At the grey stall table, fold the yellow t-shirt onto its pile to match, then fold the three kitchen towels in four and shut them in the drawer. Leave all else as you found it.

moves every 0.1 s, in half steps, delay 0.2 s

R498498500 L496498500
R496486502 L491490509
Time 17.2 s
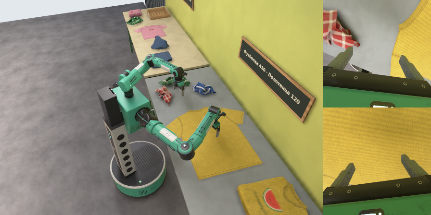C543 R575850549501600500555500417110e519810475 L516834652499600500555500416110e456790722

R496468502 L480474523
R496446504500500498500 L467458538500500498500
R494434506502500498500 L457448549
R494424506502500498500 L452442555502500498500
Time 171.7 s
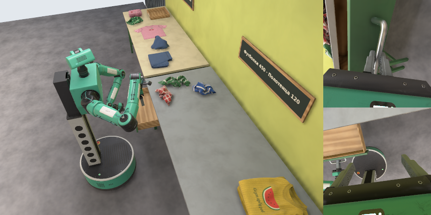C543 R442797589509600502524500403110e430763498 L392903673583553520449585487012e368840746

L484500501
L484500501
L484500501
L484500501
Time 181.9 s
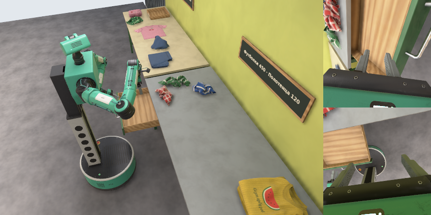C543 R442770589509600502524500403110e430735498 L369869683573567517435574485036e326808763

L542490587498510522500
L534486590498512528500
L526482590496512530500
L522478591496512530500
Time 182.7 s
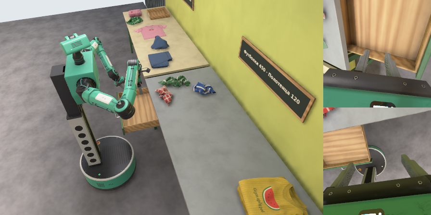C543 R442770589509600502524500403110e430735498 L386864719546589505411546493036e315766780

L508466592498514526500
L504462590500512524500
L498458590501512522500
L494456589501512520500
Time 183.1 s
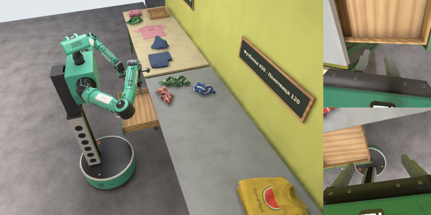C543 R442770590509600502524500403110e430735498 L390859739527596500404527501036e307756780

L492452589501512520500
L492450589501510520500
L493454581501510518500
L493460569503508514500
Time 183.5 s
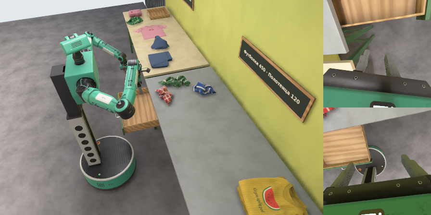C543 R442770590509600502524500403110e430735498 L389850758513599499401513509036e302752780

L494470553503506512500
L495476538503504510500
L497486520
L498494506
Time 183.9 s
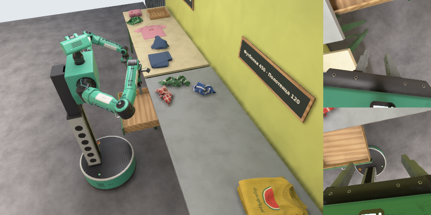C543 R442770590509600502524500403110e430735498 L389842773502600499401502515036e301751779

hold
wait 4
L500496498
hold
hold
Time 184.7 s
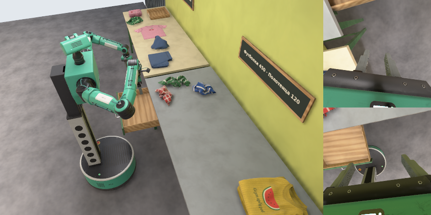C543 R442770590509600502524500403110e430735498 L389840776500600500401500516036e302751779

hold
B501499500
B505495500
B510489500
L502498494500502500500 B516482500
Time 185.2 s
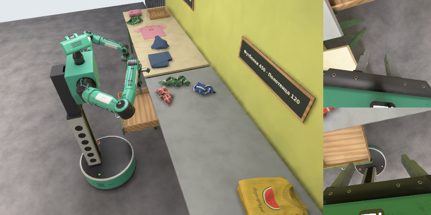C543 R442770590509600502524499403110e430735498 L389840776500600500401500516036e302751779

B521476500
L502496494 B526470500
B530466500
B535461500
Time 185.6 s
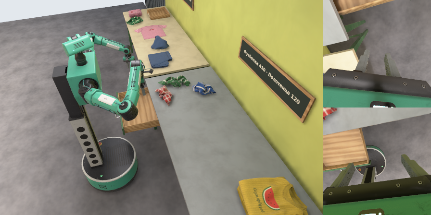C543 R450770585509600502524499403110e437736493 L396840771500600499401500517036e309751774

B539457500
B542453500
B544450500
B547447500
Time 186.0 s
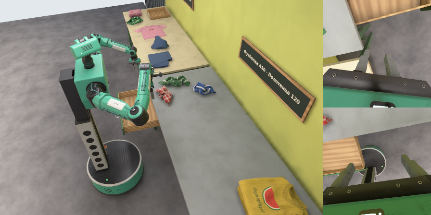C543 R467770573509600502524499403110e455735481 L413840759500600500401500517036e327751762

B549445500
B550444500
B550443500
B549445500
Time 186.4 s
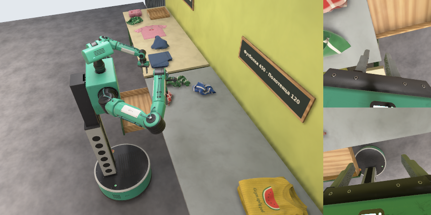C543 R491770556509600502524500403110e478735465 L437840742500600500401500517036e350751746

B549445500
B547447500
B545449500
B543452500
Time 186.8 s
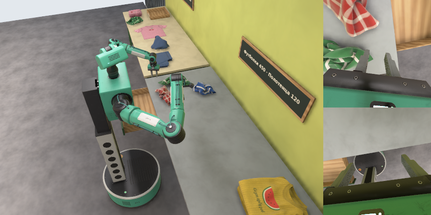C543 R517770539509600502524500403110e504735447 L463840725500600500401500517036e376751728

B539456500
B535461500
B531465500
B526470500
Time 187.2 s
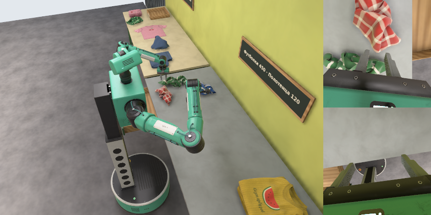C543 R539770523509600502524500403110e526735432 L485840709500600500401500517036e398751713

B522475500
B517481500
B511488500
B505494500
